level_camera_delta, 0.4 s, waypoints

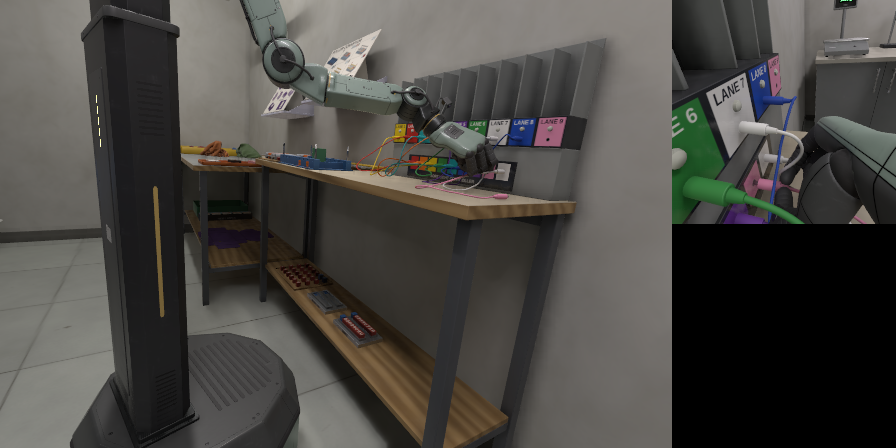R 388 38 872, 56 78 27, 43 1 -90, 0, tips 22 42 129, 25 65 131, 8 54 77, -13 51 68. Base. Camera 934, 2 23 97, 100 -7 0

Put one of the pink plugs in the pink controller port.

R504499503500500500501t501508496i502492496m500500500r500499499 B500500500
